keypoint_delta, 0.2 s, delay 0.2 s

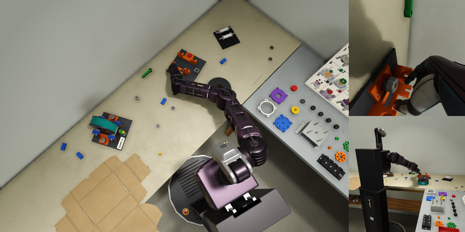R 14 1254 675, 50 62 61, -77 0 64, 20, tips 12 17 104, 12 62 105, 5 37 62, -8 34 55, -18 33 50. Base. Camera 1305, -1 96 29, 100 1 0

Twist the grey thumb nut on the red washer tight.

R514500474469499532450499519t499500500i500501501m500500500r500500500l499500499 B500500500
